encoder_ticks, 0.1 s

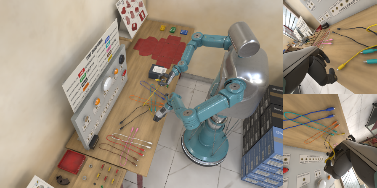R joints 80 21 -101 102 7 -36 -51, 550 68 201, 94 34 0, -24 67 -70, 0, tips 18 36 106, 18 58 109, 6 45 63. L joints 78 49 -108 110 36 -87 129, 452 306 46, 0 0 -100, -59 -81 0, 12, tips 17 -28 106, 18 -66 108, 7 -43 74. Torso joints 357. Base. Camera 316 1131 1329, 20 -61 -77, -95 -32 0
2961,2290,896,3204,2132,1644,1465,0,18,36,106,18,58,109,6,45,63,2937,2610,819,3302,2458,1053,3515,12,17,-28,106,18,-66,108,7,-43,74,357,0,0,2048

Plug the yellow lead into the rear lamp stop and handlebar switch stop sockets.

2961,2290,896,3205,2132,1644,1465,0,20,53,95,22,39,96,6,45,63,2907,2582,818,3248,2440,1083,3517,12,17,-28,106,18,-67,108,7,-43,74,357,0,0,2048
